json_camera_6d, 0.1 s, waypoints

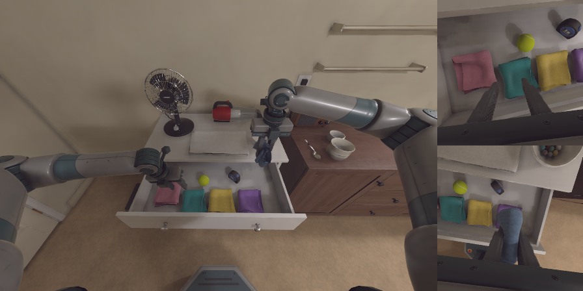R 178 38 600, 0 72 70, 100 -1 1, 23. L -187 193 682, 16 55 82, 99 -8 -14, 52. Base. Head 0 44. Camera 786, 0 -72 -70
{"right": {"position": [0.178, 0.038, 0.600], "rotation": [-0.014, -0.697, 0.717, 1.000, -0.007, 0.012], "gripper": 0.023}, "left": {"position": [-0.187, 0.193, 0.682], "rotation": [0.007, -0.830, 0.557, 0.987, -0.083, -0.137], "gripper": 0.052}, "base": [0.000, 0.000, 0.000], "head": [-0.001, 0.768]}

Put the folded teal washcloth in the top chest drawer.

{"right": {"position": [0.178, 0.038, 0.600], "rotation": [-0.016, -0.697, 0.717, 1.000, -0.007, 0.016], "gripper": 0.022}, "left": {"position": [-0.218, 0.111, 0.627], "rotation": [0.017, -0.807, 0.590, 0.998, -0.021, -0.057], "gripper": 0.052}, "base": [0.000, 0.000, 0.000], "head": [0.004, 0.771]}
